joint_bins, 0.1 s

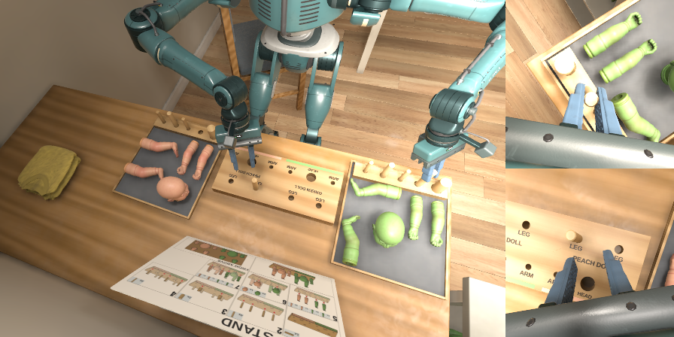R joints 92 19 -96 89 -105 69 -133, 544 -3 115, 36 17 -92, 45 -89 1, 36. L joints 108 84 -115 111 68 -77 76, 432 474 99, 27 27 -93, 71 -71 0, 15. Torso joints 327. Base. Camera 832 176 755, -39 -21 -90, -32 95 -8

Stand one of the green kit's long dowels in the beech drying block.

130 140 128 143 126 131 138 83 129 117 132 120 134 124 129 0 128 128 128 128
